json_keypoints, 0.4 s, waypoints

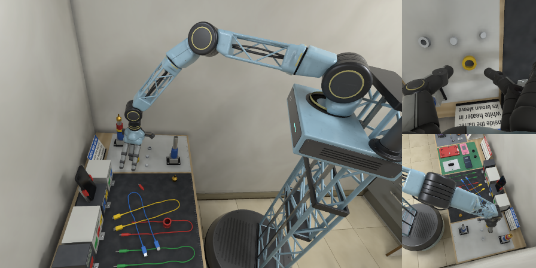R 826 -9 847, 1 0 -100, -15 99 0, 66, tips 0 -46 176, 30 125 157, 0 43 178, -30 125 157. Camera 399 788 1752, 9 -77 -63, -96 -24 16
{"arm": {"points": [825.4, -8.8, 966.5, 832.6, -51.4, 846.7, 819.9, 33.2, 846.4], "thumb": [0.0, -45.7, 175.8], "index": [30.3, 124.6, 156.9], "middle": [0.0, 43.2, 177.9], "ring": [-30.3, 124.5, 156.9]}}

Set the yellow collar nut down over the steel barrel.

{"arm": {"points": [825.1, -8.6, 939.5, 831.1, -43.6, 819.6, 820.7, 25.8, 819.4], "thumb": [0.0, -37.7, 175.8], "index": [30.3, 124.7, 156.9], "middle": [0.0, 34.9, 177.9], "ring": [-30.3, 124.4, 157.6]}}
